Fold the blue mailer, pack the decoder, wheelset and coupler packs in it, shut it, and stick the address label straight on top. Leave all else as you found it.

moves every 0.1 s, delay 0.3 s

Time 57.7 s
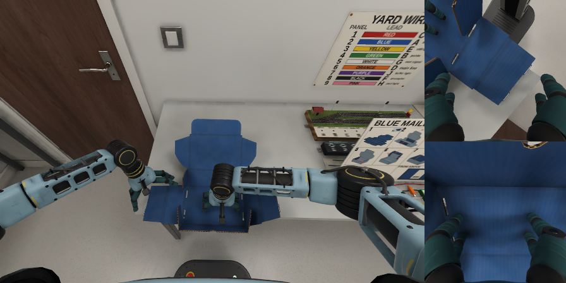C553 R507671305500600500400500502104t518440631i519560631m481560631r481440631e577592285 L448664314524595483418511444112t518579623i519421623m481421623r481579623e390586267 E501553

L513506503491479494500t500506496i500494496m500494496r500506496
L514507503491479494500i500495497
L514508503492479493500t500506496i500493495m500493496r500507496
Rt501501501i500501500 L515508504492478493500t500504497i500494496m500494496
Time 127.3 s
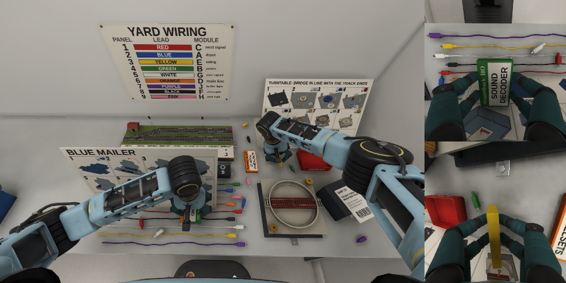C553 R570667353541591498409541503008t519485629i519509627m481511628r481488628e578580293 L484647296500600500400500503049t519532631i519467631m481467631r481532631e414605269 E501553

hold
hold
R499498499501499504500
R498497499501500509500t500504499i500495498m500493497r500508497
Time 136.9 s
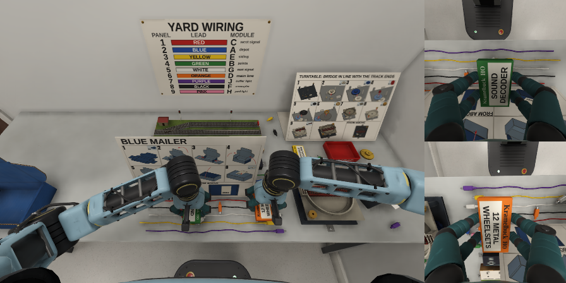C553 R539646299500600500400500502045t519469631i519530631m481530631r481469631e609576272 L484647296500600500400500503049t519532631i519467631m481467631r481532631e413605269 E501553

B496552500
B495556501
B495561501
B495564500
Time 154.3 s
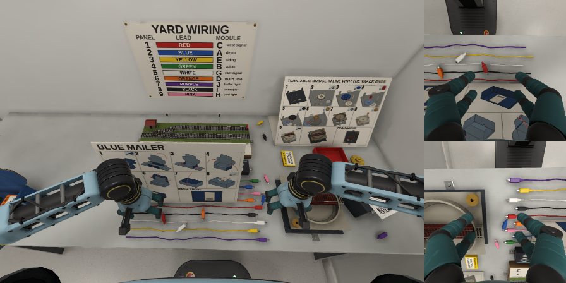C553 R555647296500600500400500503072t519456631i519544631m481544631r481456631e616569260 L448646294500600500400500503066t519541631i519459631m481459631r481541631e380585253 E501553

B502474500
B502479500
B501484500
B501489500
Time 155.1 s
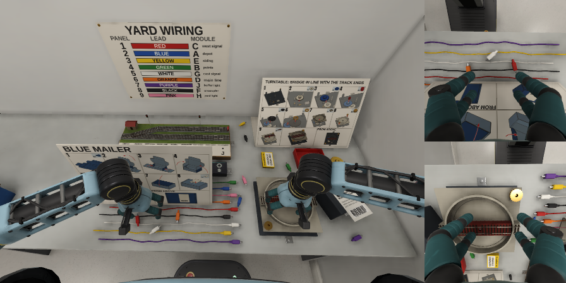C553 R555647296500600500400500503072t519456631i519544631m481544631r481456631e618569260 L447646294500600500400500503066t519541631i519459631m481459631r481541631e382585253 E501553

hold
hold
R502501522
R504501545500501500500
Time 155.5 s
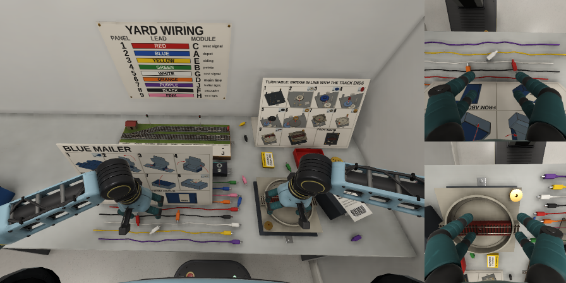C553 R555646296500600500400500503072t519456631i519544631m481544631r481456631e619569260 L448647294500600500400500503066t519541631i519459631m481459631r481541631e384585253 E501553

R504501562500502500500
R505501567
R505501568501502500500
R506501567501502500500
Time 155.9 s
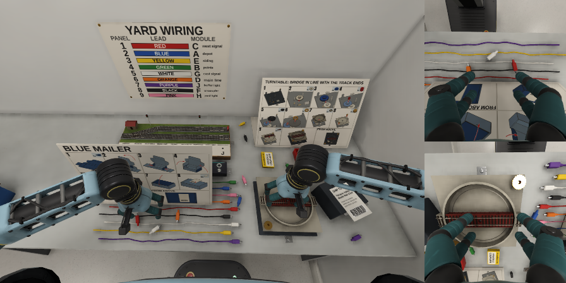C553 R556647306500600500400500503072t519456631i519544631m481544631r481456631e617570263 L448646294500600500400500503066t519541631i519459631m481459631r481541631e383585254 E501553

R506501567
R506501567501502500500e467503534
R505501568e462502535
R505501564502502500500e459501534
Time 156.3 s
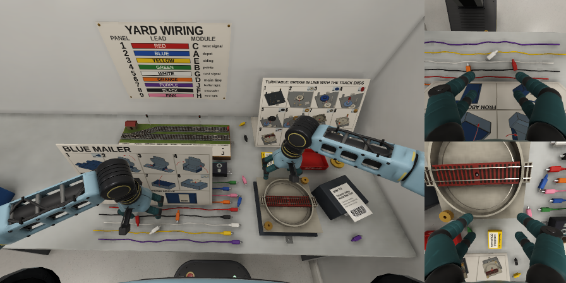C553 R558648328500600499400500506072t519456631i519544631m481544631r481456631e610573273 L448646294500600500400500503066t519541631i519459631m481459631r481541631e383585253 E501553

R503500545
hold
hold
hold
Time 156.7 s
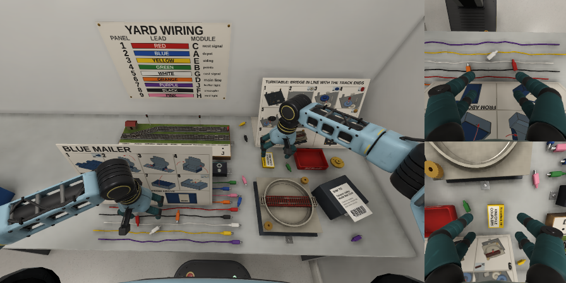C553 R560649351499600498400500508072t519456631i519544631m481544631r481456631e598574285 L448646294500600500400500503066t519541631i519459631m481459631r481541631e383585253 E501553

hold
hold
R499523499
R499545498t500501500i500499500m500499500r500501500
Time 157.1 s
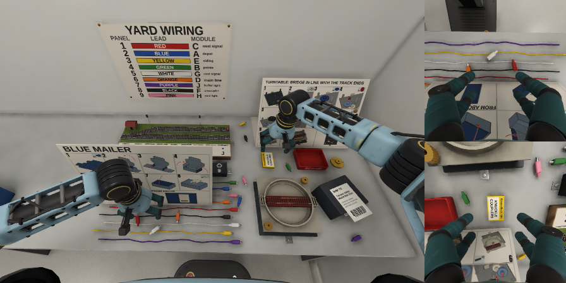C553 R561648355500600500400500508072t519456631i519544631m481544631r481456631e594574288 L448647294500600500400500503066t519541631i519459631m481459631r481541631e383585253 E501553

R499555497
R500549497i500500499
R500538497t500505500i500494500m500494500r500506500
R500529498t500502500i500498500m500498500r500502500
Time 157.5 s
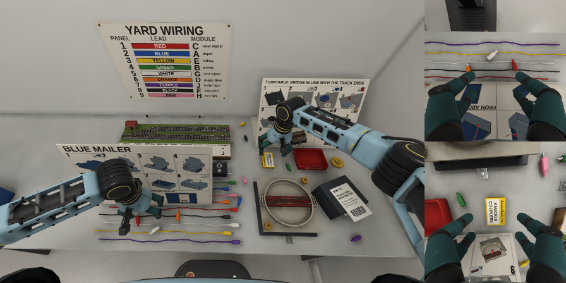C553 R560657354500600499400500508071t519456631i519544631m481544631r481456631e591577288 L448647294500600500400500503066t519541631i519459631m481459631r481541631e383585253 E501553

R500518499t500505500i500493500m500493500r500507500
Rt500499500i500501500m500501500r500499500
R500502499t500499500i500501500
Rt500505500i500495500m500495500r500505500
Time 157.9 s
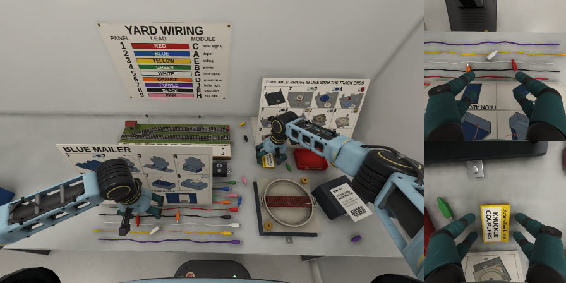C553 R560671354500600499400500508065t519460631i519540631m481540631r481460631e585583288 L448647294500600500400500503066t519541631i519459631m481459631r481541631e383585253 E501553

Rt500505500i500495500m500495500
Rt500505500
Rt500505500i500495500m500495500r500505500
Rt500505500i500495500m500495500r500505500
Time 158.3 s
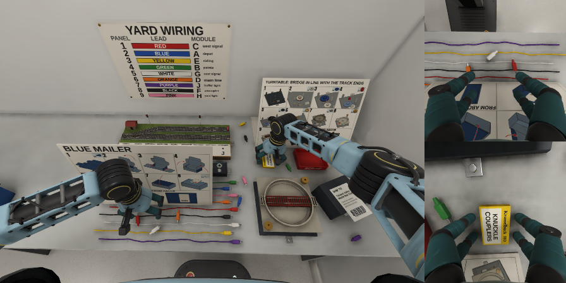C553 R560672354500600500400500508060t519462631i519538631m481538631r481461631e584584289 L448647294500600500400500503066t519541631i519459631m481459631r481541631e383585253 E501553

Rt500505500i500495500m500495500r500505500
Rt500505500i500495500m500495500r500505500
Rt500505500i500495500m500495500r500505500
Rt500505500i500495500m500495500r500505500
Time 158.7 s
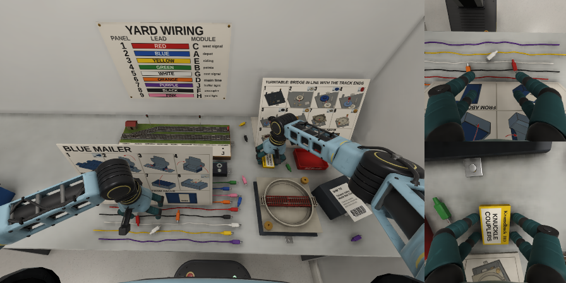C553 R560671354500600500400500508051t519467631i519534631m481534631r481466631e584584289 L448647294500600500400500503066t519541631i519459631m481459631r481541631e383585253 E501553

Rt500499500i500499500m500499500r500505500
Rt500502500i500497500m500497500r500503500
Rt500506499i500490498m500490498r500509498
Rt500511498i500484497m500484497r500515497
Rt500512498i500482496m500482496r500517496
Rm500483496
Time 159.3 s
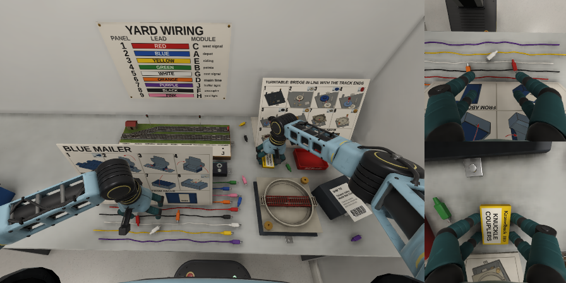C553 R560671354500600500400500508044t519470631i519530631m481530631r481470631e584584289 L448647294500600500400500503066t519541631i519459631m481459631r481541631e383585253 E501553

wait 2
R501488498
R501474498
R501461500
R501457499e518480502
R500456497
R498458493499499500500
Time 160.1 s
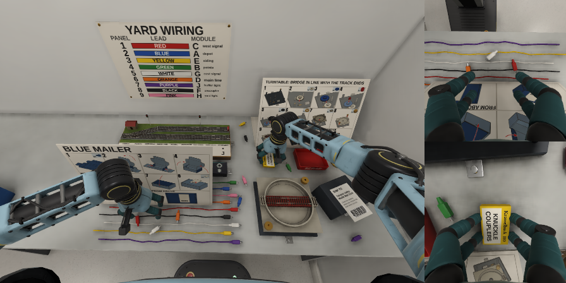C553 R560668354500600500400500508042t519471631i519530631m481529631r481471631e586582288 L448647294500600500400500503066t519541631i519459631m481459631r481541631e383585253 E501553

R495464481
R491472467
R488481454499499500500
R485488446
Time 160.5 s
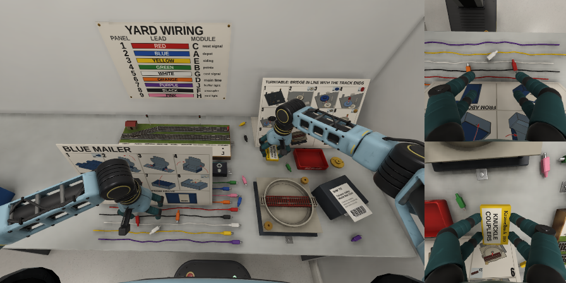C553 R560654353500600501400500508042t519471631i519530631m481529631r481471631e593576287 L448647294500600500400500503066t519541631i519459631m481459631r481541631e383585253 E501553

R484494443499498500500
R484499443
R484501443
R484501443499499501500e514499484
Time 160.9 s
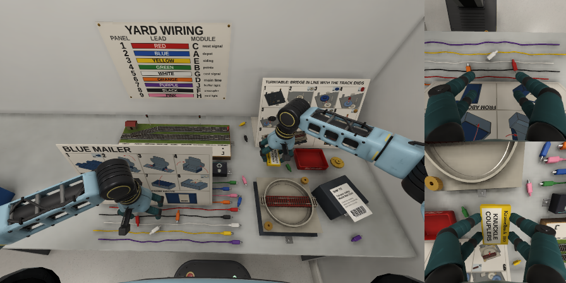C553 R556646341500600501400500507042t519471631i519530631m481529631r481471631e602573281 L448646294500600500400500503066t519541631i519459631m481459631r481541631e383585253 E501553

R484501443
R484501442499498501500
R484501442
R485500446
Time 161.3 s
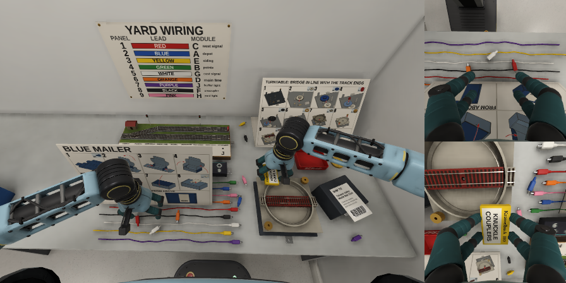C553 R550646322500600501400500505042t519471631i519530631m481529631r481471631e608573275 L448647294500600500400500503066t519541631i519459631m481459631r481541631e383585253 E501553

R489500461499499500500
hold
hold
R500500498
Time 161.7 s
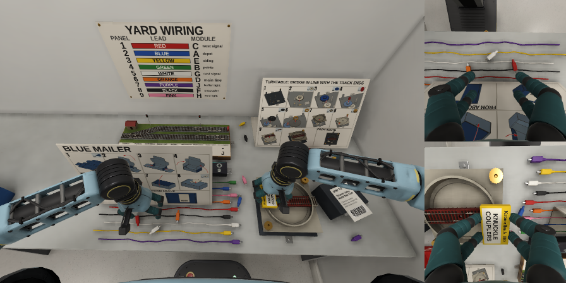C553 R545646303500600501400500503042t519471631i519530631m481529631r481471631e612574270 L448646294500600500400500503066t519541631i519459631m481459631r481541631e383585253 E501553

R500500499499500500500
hold
hold
B500501500
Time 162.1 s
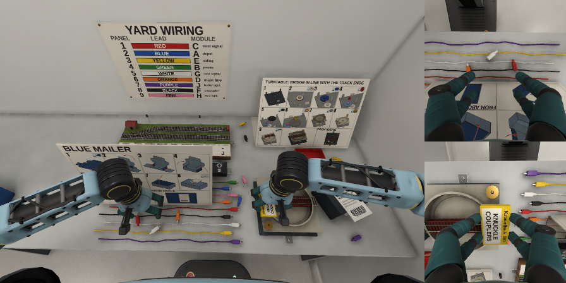C553 R543646298500600500400500503042t519471631i519530631m481529631r481471631e612575269 L448646294500600500400500503066t519541631i519459631m481459631r481541631e383585253 E501553

B500504500
B499509500
B498515500
B498520500
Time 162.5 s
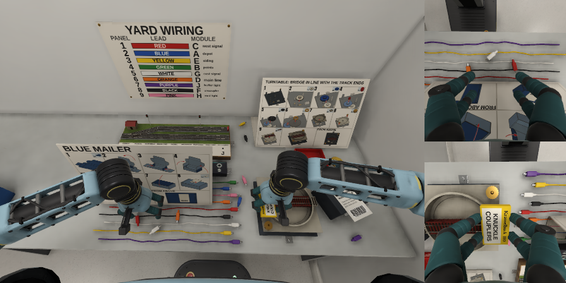C553 R543646298500600500400500503042t519471631i519530631m481529631r481471631e612575269 L448646294500600500400500503066t519541631i519459631m481459631r481541631e383585253 E501553

B497524500
B497529500
B496534500
B496538500
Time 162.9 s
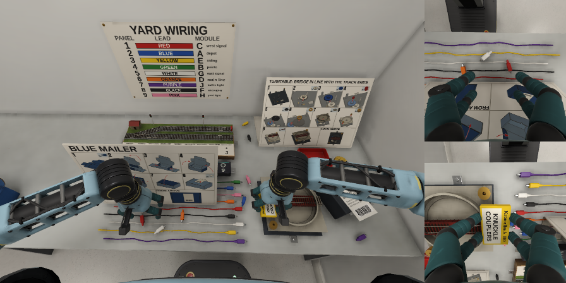C553 R543647298500600500400500503042t519471631i519530631m481529631r481471631e611575269 L447646294500600500400500503066t519541631i519459631m481459631r481541631e382585253 E501553

B496542500
B495546500
B494550500
B494553500
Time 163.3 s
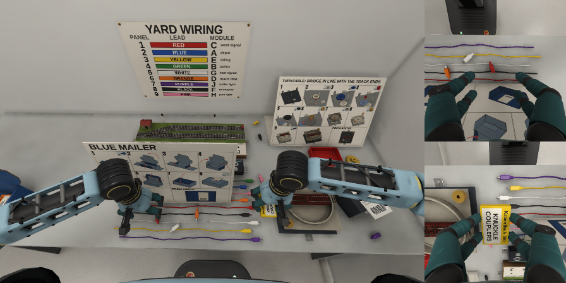C553 R543647298500600500400500503042t519471631i519530631m481529631r481471631e611575269 L448646294500600500400500503066t519541631i519459631m481459631r481541631e383585253 E501553

R499499498 B494557500
B494560500
B494563500
B493565500
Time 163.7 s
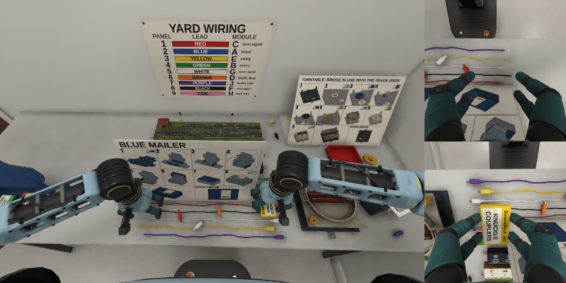C553 R543646298500600500400500503042t519471631i519530631m481529631r481471631e612575269 L448646294500600500400500503066t519541631i519459631m481459631r481541631e383585253 E501553

B493567500
B493569500
B493570499
B492571499
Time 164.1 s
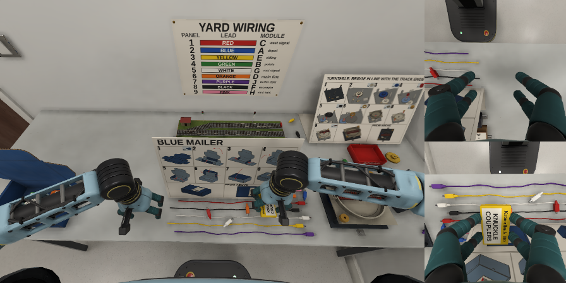C553 R543646298500600500400500503042t519471631i519530631m481529631r481471631e612575269 L448646294500600500400500503066t519541631i519459631m481459631r481541631e383585253 E501553

B492572500
B492573500
B492573500
B492573500
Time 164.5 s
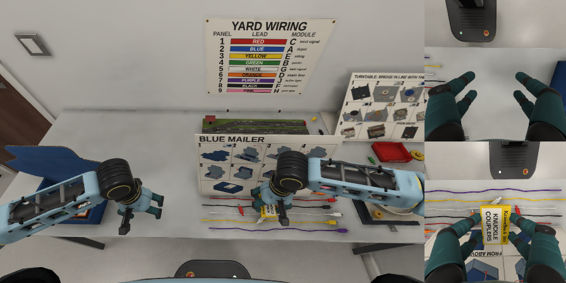C553 R543646298500600500400500503042t519471631i519530631m481529631r481471631e612575269 L448646294500600500400500503066t519541631i519459631m481459631r481541631e383585253 E501553

B493572500
B493570500
B493569500
B492568500
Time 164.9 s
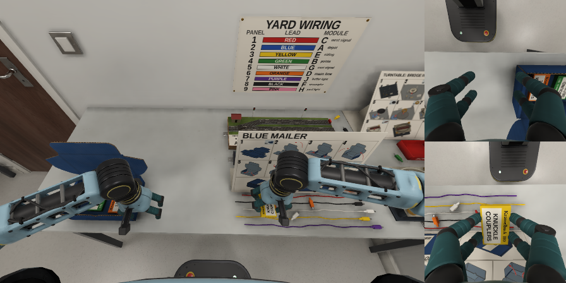C553 R543646298500600500400500503042t519471631i519530631m481529631r481471631e612575269 L448646294500600500400500503066t519541631i519459631m481459631r481541631e383585253 E501553

B493566500
B493563500
B494560500
B494558500
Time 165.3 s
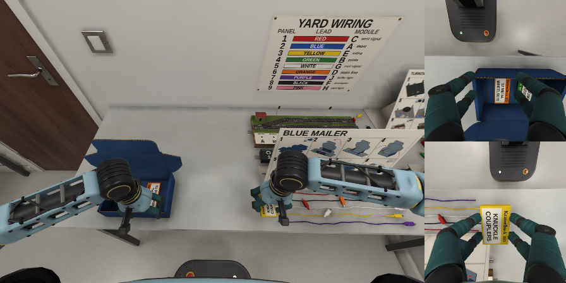C553 R543646298500600500400500503042t519471631i519530631m481529631r481471631e612575269 L448646294500600500400500503066t519541631i519459631m481459631r481541631e383585253 E501553

B494555500
B494551500
B495547500
B496543500
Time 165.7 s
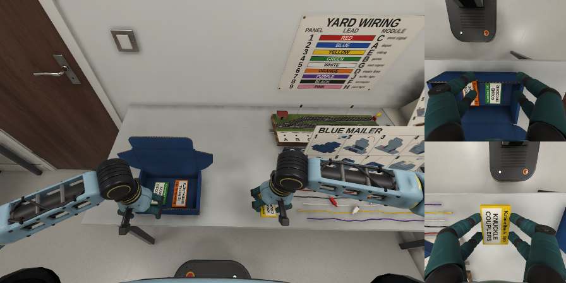C553 R543646298500600500400500503042t519471631i519530631m481529631r481471631e612575269 L448647294500600500400500503066t519541631i519459631m481459631r481541631e384585253 E501553

B496539499
B496535500
B497530500
B497525500
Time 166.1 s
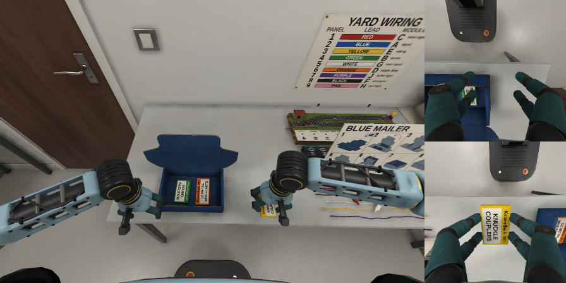C553 R544646298500600500400500503042t519471631i519530631m481529631r481471631e613575269 L448647294500600500400500503066t519541631i519459631m481459631r481541631e384585254 E501553

B498521500
B498516500
B499511500
B499506500
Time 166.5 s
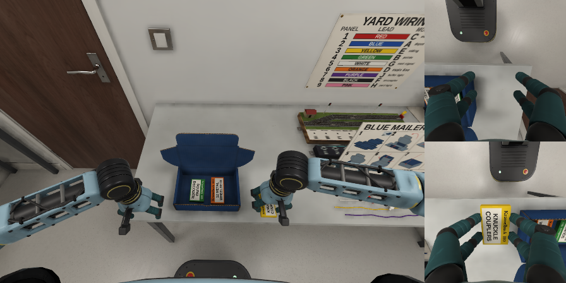C553 R544646298500600500400500503042t519471631i519530631m481529631r481471631e613575269 L448647294500600500400500503066t519541631i519459631m481459631r481541631e384585253 E501553

hold
hold
hold
hold
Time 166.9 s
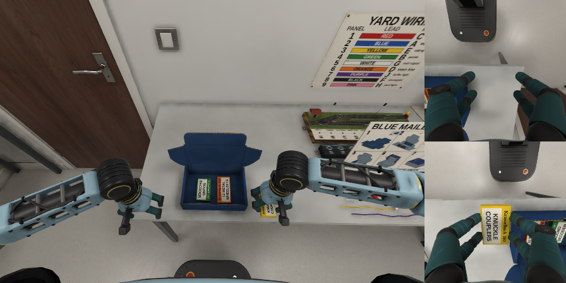C553 R544646298500600500400500503042t519471631i519530631m481529631r481471631e613575269 L448647294500600500400500503066t519541631i519459631m481459631r481541631e384585253 E501553

hold
R481500510
R462501522
R447501532
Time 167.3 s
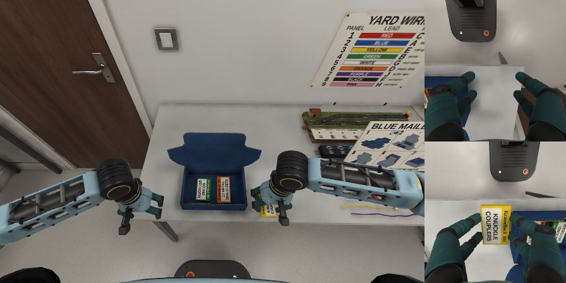C553 R543646298500600500400500503042t519471631i519530631m481529631r481471631e612575269 L448646294500600500400500503066t519541631i519459631m481459631r481541631e383585253 E501553

R441501535
R439499535
R441500534
R454518529
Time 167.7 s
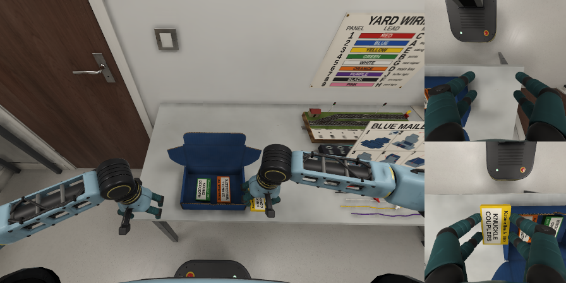C553 R534647304500600499400500503042t519471631i519530631m481529631r481471631e603579277 L448646294500600500400500503066t519541631i519459631m481459631r481541631e383586254 E501553

R470538523
R487546513
R497540505
R502531500e493508497
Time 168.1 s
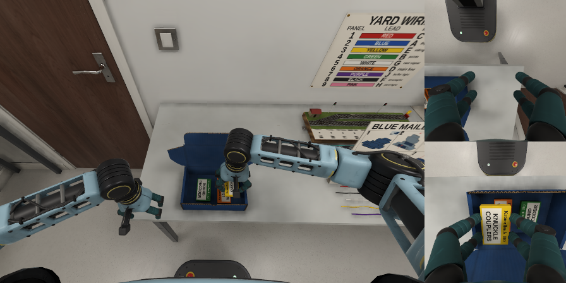C553 R515648316500600499400500503042t519471631i519530631m481529631r481471631e585583288 L448646294500600500400500503066t519541631i519459631m481459631r481541631e384585253 E501553

R502525499
R501516499
R501508499501500500500
hold
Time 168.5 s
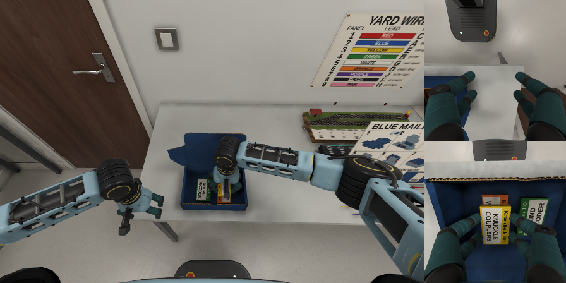C553 R511663320500600499400500503042t519471631i519530631m481529631r481471631e578588288 L448646294500600500400500503066t519541631i519459631m481459631r481541631e383585253 E501553

hold
hold
hold
Rt500508498i500487497m500487497r500512497
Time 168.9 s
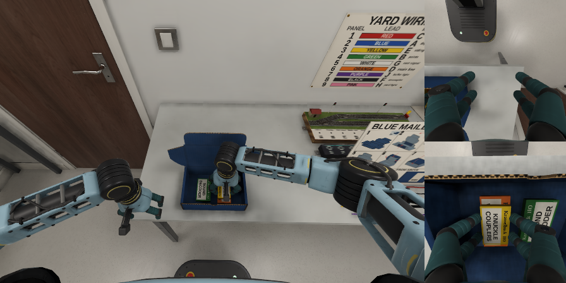C553 R511667320500600500400500503042t519471631i519530631m481529631r481471631e577589288 L448647294500600500400500503066t519541631i519459631m481459631r481541631e384585253 E501553

Rt500503499i500496499m500496499r500504499
Rt500499500i500501500m500501500r500499500
Rt500497500i500503500m500503500r500497500
Rt500495500i500505500m500505500r500495500
Rt500492500i500508500m500508500r500492500
Rt500494500i500505500m500506500r500494500
Rm500503500
R500498499r500499500 L501499500500499499500
